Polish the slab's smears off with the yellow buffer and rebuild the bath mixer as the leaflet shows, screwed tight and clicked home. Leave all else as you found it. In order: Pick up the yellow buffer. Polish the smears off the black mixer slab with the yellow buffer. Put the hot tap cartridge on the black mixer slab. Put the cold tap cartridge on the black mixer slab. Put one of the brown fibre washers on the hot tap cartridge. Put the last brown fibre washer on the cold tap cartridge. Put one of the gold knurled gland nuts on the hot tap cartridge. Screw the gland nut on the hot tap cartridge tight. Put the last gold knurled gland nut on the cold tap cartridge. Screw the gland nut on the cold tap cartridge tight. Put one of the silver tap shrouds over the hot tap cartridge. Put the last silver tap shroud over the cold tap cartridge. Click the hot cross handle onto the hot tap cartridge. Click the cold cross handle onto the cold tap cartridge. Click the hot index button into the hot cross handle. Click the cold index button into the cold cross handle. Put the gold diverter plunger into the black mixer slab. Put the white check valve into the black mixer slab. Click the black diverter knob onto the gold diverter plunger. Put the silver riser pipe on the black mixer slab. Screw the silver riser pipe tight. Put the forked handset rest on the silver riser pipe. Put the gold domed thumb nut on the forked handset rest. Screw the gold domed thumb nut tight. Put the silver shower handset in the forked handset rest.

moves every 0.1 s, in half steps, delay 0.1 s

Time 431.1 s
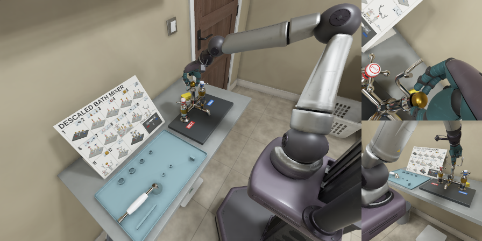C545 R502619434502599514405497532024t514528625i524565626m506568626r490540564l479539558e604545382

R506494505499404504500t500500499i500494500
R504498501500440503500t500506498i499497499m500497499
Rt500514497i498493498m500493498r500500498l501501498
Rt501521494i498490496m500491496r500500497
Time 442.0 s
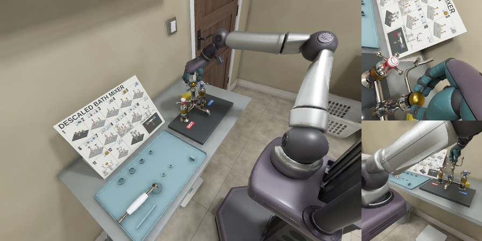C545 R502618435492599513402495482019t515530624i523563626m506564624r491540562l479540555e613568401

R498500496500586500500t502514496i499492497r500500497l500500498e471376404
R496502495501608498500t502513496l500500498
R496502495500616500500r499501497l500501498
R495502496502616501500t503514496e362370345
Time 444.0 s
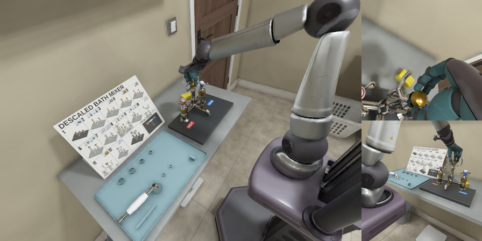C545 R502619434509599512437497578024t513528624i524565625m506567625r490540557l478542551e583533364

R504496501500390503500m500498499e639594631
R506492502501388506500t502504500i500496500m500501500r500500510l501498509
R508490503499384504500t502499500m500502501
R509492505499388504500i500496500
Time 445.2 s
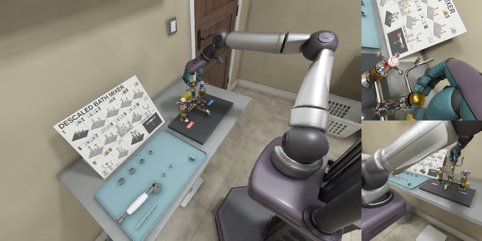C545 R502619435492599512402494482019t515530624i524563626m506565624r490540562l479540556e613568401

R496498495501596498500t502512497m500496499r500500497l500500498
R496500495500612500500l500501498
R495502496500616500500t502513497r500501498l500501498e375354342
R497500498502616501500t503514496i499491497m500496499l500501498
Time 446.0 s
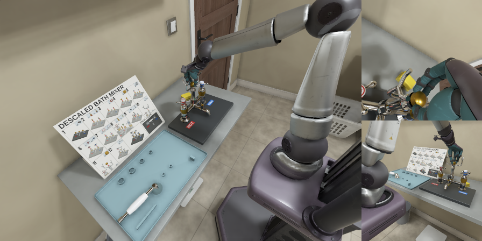C545 R501619435509599510447496585018t513531623i524562625m506565624r490541557l478541551e584533365

R499496502503592500500t500503499i500497499m501498499
R500496500t499498500i501500499m501501500l500499500
R501496498501518498500t499497500i500503500m500503500
Ri500503500m500503500
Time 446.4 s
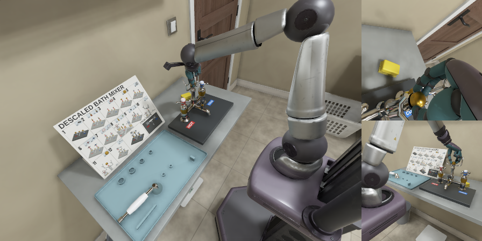C545 R501618435513599506493495600021t512529624i525563625m507566625r490541557l478541551e573535365

hold
Rm500499500
Ri500501500r500499501l501500501
R501500498500490500500t501499500i500503500m500499500r500499504l501498502
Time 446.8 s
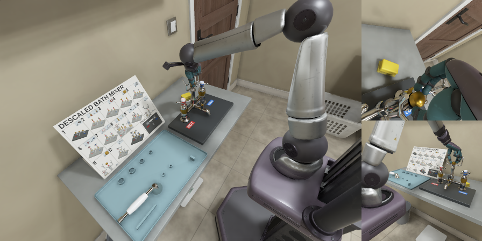C545 R501618435513599506494495600025t512527624i525565625m506568625r490541557l478541551e572535366

R502500497500448500500t502499500l501498503
R505500496500406500500r500500504
R508500496500384500500r500500502e585486488
R507500498502384501500l500500501e595504521
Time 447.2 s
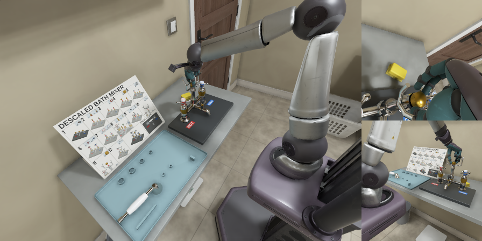C545 R501619435512599509462496593027t514526624i525568625m506567625r490540561l479539554e577533364

R504500498502388501500
R503498500500388503500l500501501
R504494501500388503500t501502501i499496500m500498501r500500504l501500505e640602639
R508492503499386504500t501503501i499494500m500496501l501500504
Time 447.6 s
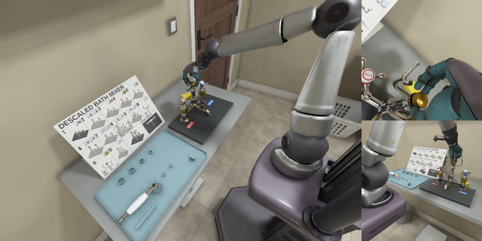C545 R501620434505599514413497550027t514526624i525568625m506567625r490540562l478539556e593536371

R509490505499382504500t501504500m500496500
R508492503499396504500t500500499i500494500m500495500r500500501
R506496502499432504500t499499500i500495500m500499500
Rt500504499i499498499m500498499
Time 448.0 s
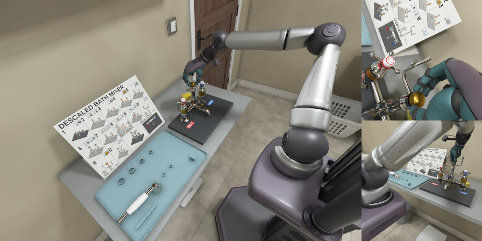C545 R502619435494599514401496489021t516527624i524563626m506564626r490540566l479539559e611560396

R502498497t501513497i499495498m500496498r500500498l500501498
Rt501520494i498492496m499492496r500500497l501500497
Rt501519494i498489496m499491496r500500497l501500497
R500498497500504500500t501513496i499492497m500493497r500500497l501500497
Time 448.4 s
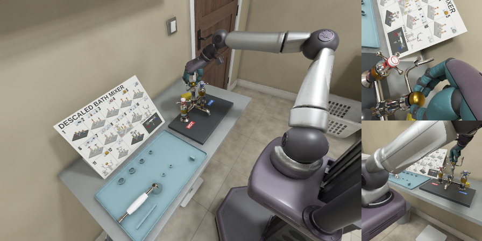C545 R502619435492599513402495481018t516530624i524563625m506563625r490540564l479539557e612566400

R500496497500536500500t501515496i499491497r500500497
R498496496500574500500r500500497l500500498
R498498493501602498500r500500497l500500498e443352375
R496500495500614500500t502517495i498491497m499492497l500501498
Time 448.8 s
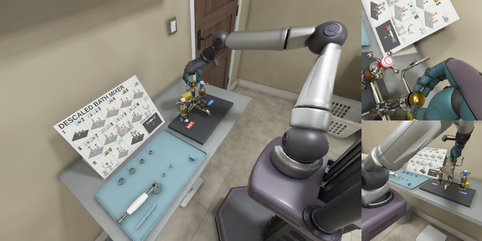C545 R502619435497599514400496506018t514530624i524562625m507563625r490540560l479539554e611559395

R496500495502614501500t504519494i498490497m499491496r500501498l500501498
R498498496502614501500r500501498
R500496497502610501500l500501499e374442392
R498494499502614501500t506519494r500501499
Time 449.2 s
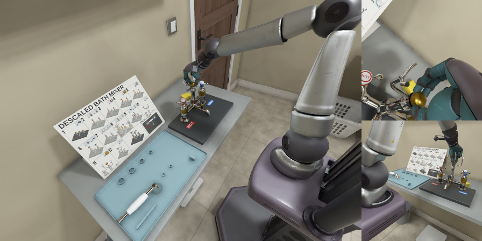C545 R501619435506599513425496566017t513530624i524561625m506563625r490541557l479540552e592536370

R497496500503624500500e403502485
R497494500504620498500t504511497i499494498m500494498
R498494499506584499500t500502500i500499500m500499500
Rt499498500i500501500m500502500r500499500
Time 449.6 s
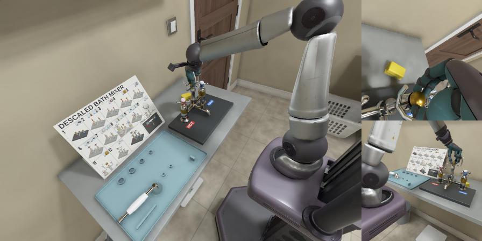C545 R501619435513599506483496599018t514530624i524562625m506563625r490542557l478541551e575534364

Rt499497500i500503500m500504500
Ri500503499
R501500498498500499500t500498500
Ri500501500
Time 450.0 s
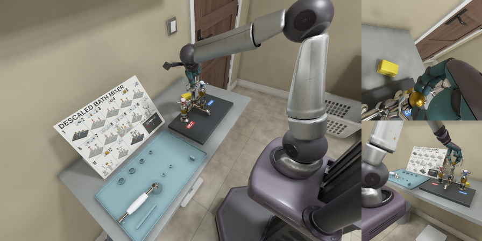C545 R501618435513599507494494600025t513527624i524565625m506568625r490541557l478541551e571535364

Ri500502501r500500501l500499501
R503500500500482500500r500500502
R504500498500440500500l500500501
R505500496500400500500l500500501e573482481
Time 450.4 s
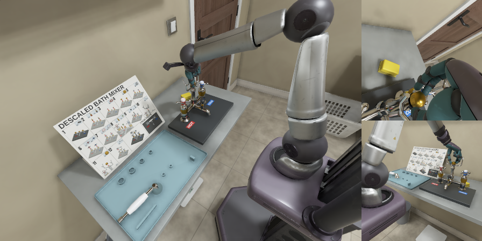C545 R501618435513599507489495599027t513526624i524568626m506568625r491540558l478540552e572535365

R508500496500386500500t501500500r500500502l501499503
R507500498500386500500t502499500l501499504
R506500499502390501500r500500502e607530565
R504498501500390503500r500500502
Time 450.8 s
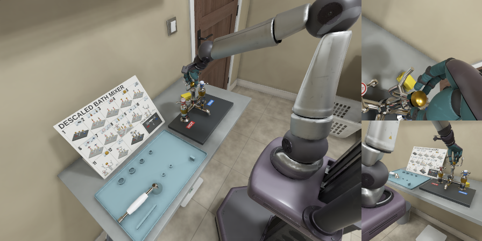C545 R502619434508599512432497573027t514526624i524568626m506568625r491540561l479539556e584533363

R506494502500390503500t501504500i499494500m501495500r499500505l500500503
R508490503501386506500l500500503e633642659
R505490504501382506500t500504501i500493500m500495500e603670658
R508492503499400504500t500499500i500494499m500500499r500500501e562652626
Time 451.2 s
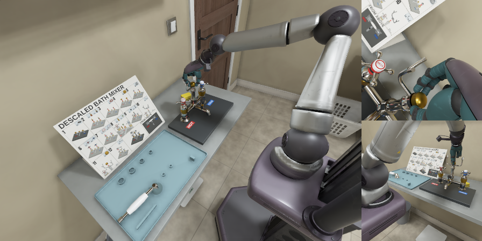C545 R501619434499599515402497517021t515528624i524562626m507565626r490540565l479539559e604546383

R506496502499438504500
R503498500499472502500t500509497i499495498m500496498
Rt501517496i498491497m499491498r500500497l500500497
Rt501522494i497488496m499489497l501500497
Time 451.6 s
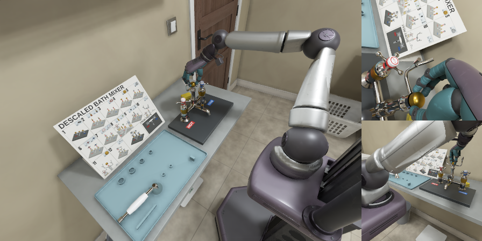C545 R502619435492599513402495482020t516528624i524562626m506563625r490540566l479539559e612565399

Rr500500497
R501498498500506500500t501516495i498489496m500493497r500500497l501501498
R500498497500540500500t501514496i499490497m500494497l501500498
R500498497500580500500r500500497l500500498
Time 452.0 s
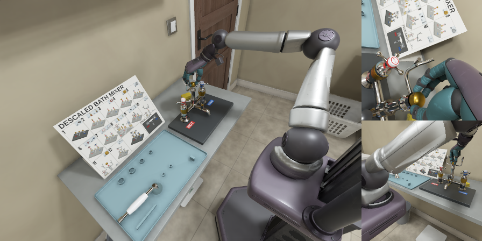C545 R502619435493599513402495483019t515529624i524562626m506562625r490540561l479540556e612565399

R498498496501606498500r500501497l500500498
R498500496501614498500t502516495m500493497l500500498
R500500497502614501500t503518495i497489496m500491497r500501497l500501498
R501498498502610501500t504520494i497489496m500490497l500501498e366412363
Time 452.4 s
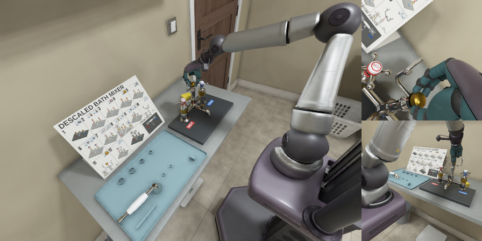C545 R501619435502599514409497540018t513529624i524561626m506563625r490541558l479540553e603544381

R501496498502608501500i498489496r500501498
R500496500502610501500t505520494m499490496l500501499
R500496500503620500500m499489496r500502499e407502486
R500496500503616500500t503513496i498492497m500493497r500501500
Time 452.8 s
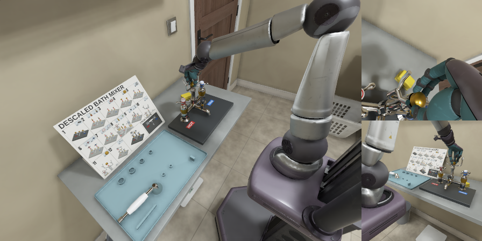C545 R501619435510599510451496587018t514530624i524561626m506563625r490542556l478541551e582532362

R501496498504584498500t500503499i499498499m500498499r500499500
Rt499498500i500501500m500501500l500499500
R502496497t499497500i500503500m500503500
Rt500495500i500504500m500504500
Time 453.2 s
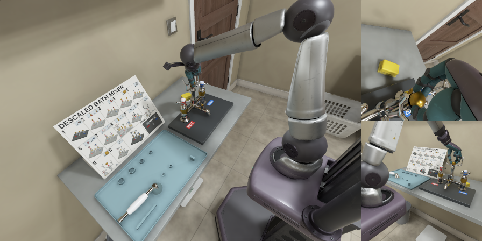C545 R501618435513599506493495600021t514528624i524563626m506566626r490541556l478541551e571534364

Rt500497500
R501500498500500500500t500499500
Ri500503500r500499502l501500501
R503500500500486500500t501500500r500499504l501499503
R504500498500446500500i499501499m500499499r500499507
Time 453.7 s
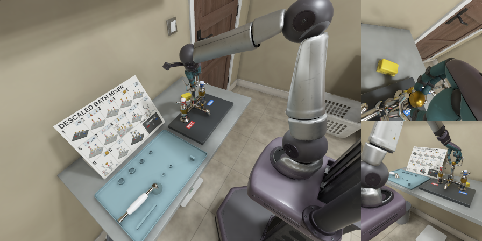C545 R501618435514599506494495600028t513525624i524567626m506569626r490541557l478541551e571535364

R505500496500406500500l500499506
R507500498499388502500t501500500e583488491
R507500498499388502500r500500502
R504500501500392503500r500500502l501500502e603522560
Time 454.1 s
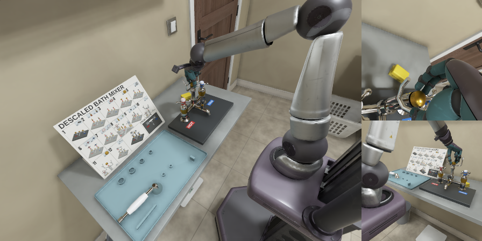C545 R502619434511599510454496589028t514525624i523568625m506568625r490540563l478539557e579532361

R503498500502394501500
R504494501502392504500t500501500i500501500r500500502e636586631
R506490502500388503500t500504500i500497500m500496500
R508490503499382504500
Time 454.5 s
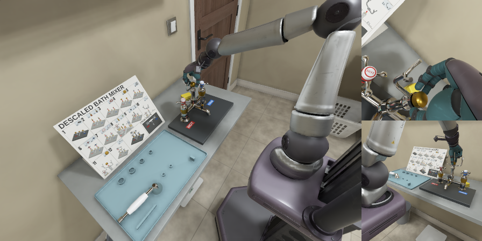C545 R501620434504599514411497545028t515525624i523568625m506568625r490540565l479539559e597538374

R508492503499392504500t500504500m500496500
R506494502499426504500t500499500i500497500m500496500
Rm500501500
Rt500501500i500501501m500499500
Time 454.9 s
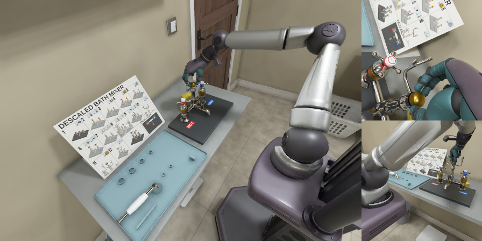C545 R502619435494599513401495486022t515528624i523565625m506564625r491540566l479539559e611561397

R502498497t501510498i500498499m500496498r500501498l500500499
Rt501517495i499494498m499492497r500500497l500500497
Rt501516495i499493498m499491497
Rt501513496r500500497l501500497
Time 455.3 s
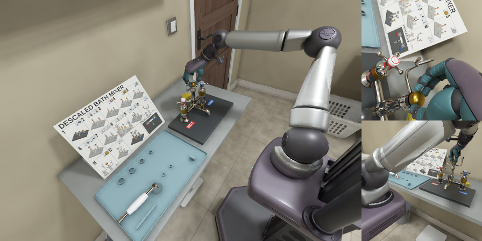C545 R502619435492599513402495481019t515530624i523564625m506564625r491540565l479539558e612564398

R500498497500516500500t501511497i499495499m500492497r500500497
R497498498500554500500l501501498e489432446
R496498495500590500500t501512497r499500497l500500498
R496500495500608500500
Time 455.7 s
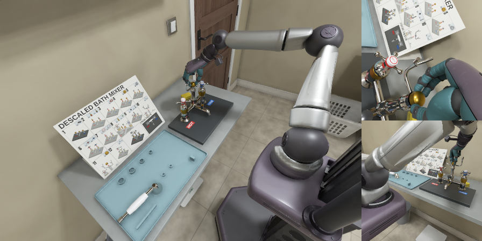C545 R502619435494599513401495491018t516530624i523564625m506563625r491540561l480540555e611560396

R496502495500610500500r500501497l500500498
R497500498502608501500t501516495i500495498m500492497l500501498
R497498498502606501500t503518495i499494498m500491497r500501498e368426373
R498496499502606501500t504518494r499501498l500501499
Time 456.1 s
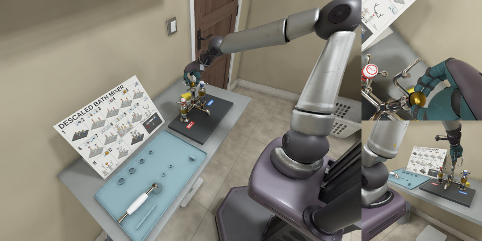C545 R502619435504599513414496551018t513530624i523563625m506563625r490541558l479540553e595537372

R497496500502612501500m500490496l500501499
R499496502503622500500r500501499e406506493
R497496500504612498500t501510498i500496499m500494498
R497496500504574498500t499501500i500499500m500499500r500500501l500499501
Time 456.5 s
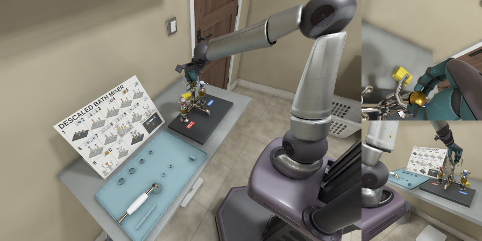C545 R502619435511599508462497592018t515531624i523564625m506564625r490541556l478541551e577532361

R498496499504536498500t499498500i500502500m500502500
Rt500497500i500503500m500503500
hold
hold
